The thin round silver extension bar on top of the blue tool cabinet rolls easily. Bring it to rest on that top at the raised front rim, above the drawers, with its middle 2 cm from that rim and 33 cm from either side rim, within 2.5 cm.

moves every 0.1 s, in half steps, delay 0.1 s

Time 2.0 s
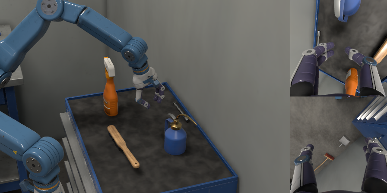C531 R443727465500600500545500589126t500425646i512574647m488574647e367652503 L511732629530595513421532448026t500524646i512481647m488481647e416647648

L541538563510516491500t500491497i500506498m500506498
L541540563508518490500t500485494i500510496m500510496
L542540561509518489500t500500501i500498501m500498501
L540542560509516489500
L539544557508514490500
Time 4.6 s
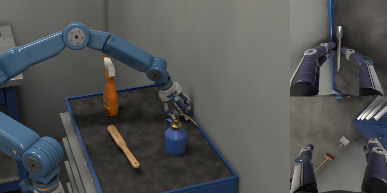C531 R443727465500600500545500589126t500425646i512574647m488574647e367652503 L539760656545588515416547473014t500515645i512484647m488484647e434675652

Lt500503501
hold
Lt500503502i500502500m500502500
Lt500498502i500506500m500506500
hold
Lt500497501i500506500m500506500
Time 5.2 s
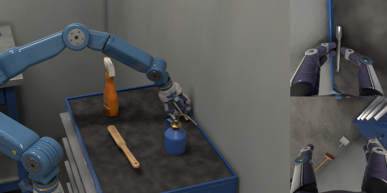C531 R443727465500600500545500589126t500425646i512574647m488574647e367652503 L539761656545588515416547473008t500512645i512487647m488487647e435675652

Lt500502501i500501500m500506500
Lt500498499i500504498m500503498
Lt500496498i500505497m500504497
L484502508498498504500i500505498m500503498
L477500508499498508500
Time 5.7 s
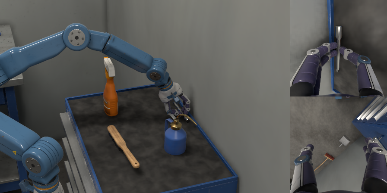C531 R443727465500600500545500589126t500425646i512574647m488574647e367652503 L539761656545588514416547473003t500510644i512489646m488490646e435676652

L468500510496498514500m500504499
L457502510493498521500
L450502510493498527500
L447504508492498529500
L445506507492498529500
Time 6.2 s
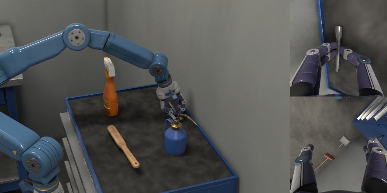C531 R443727465500600500545500589126t500425646i512574647m488574647e367652503 L532761656530595510410532471003t500509644i512489647m488489647e435676653

L444508509491498531500
L442508509491498531500
L442510509492498529500i500504499
L449510509492498525500t500499500i500502500m500502500
L458510508494498519500t500501500i500499500m500499500
